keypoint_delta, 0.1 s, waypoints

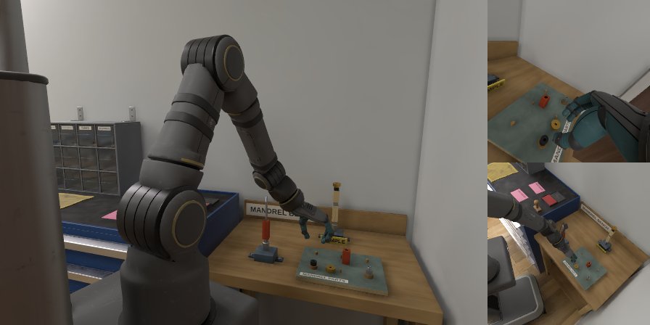R 187 326 735, 12 95 30, 92 0 -39, 29, tips 13 18 104, 20 61 105, 6 60 105. Base. Camera 1217, 0 17 99, 100 0 0

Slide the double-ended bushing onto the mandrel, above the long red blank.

R564513479508502494497502493t500500500i500499500m500500500 B500500500
